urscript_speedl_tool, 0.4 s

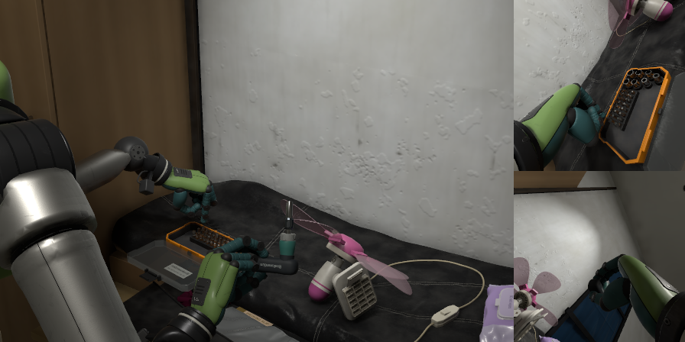R -6 631 1041, 78 13 61, -11 -94 34, 19, tips 17 29 124, 23 63 126, 6 62 125, -10 41 57, -20 38 53. L -129 803 1517, 18 97 15, -97 21 -16, 0, tips 21 -44 80, 17 -48 125, 6 -44 74, -10 -40 66, -22 -39 60. Camera 1590, -1 41 91, 100 1 0

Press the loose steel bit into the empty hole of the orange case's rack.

speedl(in_tool([0.000, 0.000, 0.000, 0.00, 0.00, 0.00]), a=5) # right
rq_move(246) # right
set_thumb([0.000, 0.000, 0.000]) # right
set_index([0.000, 0.000, 0.000]) # right
set_middle([0.000, 0.000, 0.000]) # right
set_ring([0.000, 0.000, 0.000]) # right
set_little([0.000, 0.000, 0.000]) # right
speedl(in_tool([0.000, 0.006, 0.016, 0.00, 0.00, 0.00]), a=5) # left
rq_move(255) # left
set_thumb([0.000, 0.000, 0.000]) # left
set_index([0.000, 0.000, 0.000]) # left
set_middle([0.000, 0.000, 0.000]) # left
set_ring([0.000, 0.000, 0.000]) # left
set_little([0.000, 0.000, 0.000]) # left
